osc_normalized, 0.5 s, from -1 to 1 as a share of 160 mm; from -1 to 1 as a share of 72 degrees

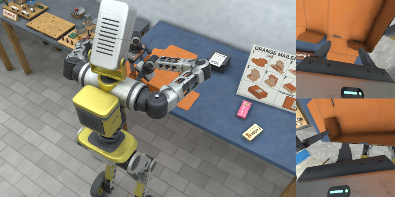R 373 82 89, 3 51 -86, -5 -86 -51, 0. L 470 151 83, 0 0 -100, -100 6 0, 87. Base. Camera -628 -593 1285, 56 34 -75, 51 -86 -1

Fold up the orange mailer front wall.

[0.000, 0.000, -0.002, -0.001, -0.002, 0.002, 1.00, 0.052, -0.003, 0.142, 0.000, 0.000, 0.000, -0.59, 0.000, 0.000, 0.000]
